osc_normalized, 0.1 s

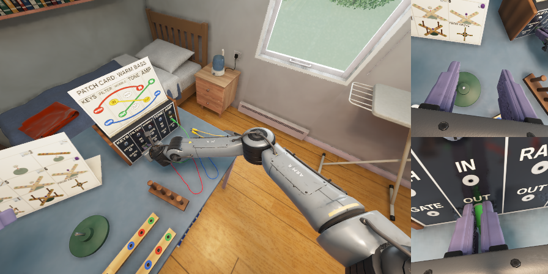R 709 34 56, 76 28 -58, 35 -94 1, 11. L 458 328 354, 64 -8 -77, -12 -99 1, 50. Base. Camera 223 -36 688, 51 -29 -81, -49 -87 0

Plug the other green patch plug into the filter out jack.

[0.018, 0.006, 0.007, 0.000, 0.000, 0.000, 1.00, 0.000, 0.000, 0.000, 0.000, 0.000, 0.000, -0.07, -0.002, -0.001, -0.001]
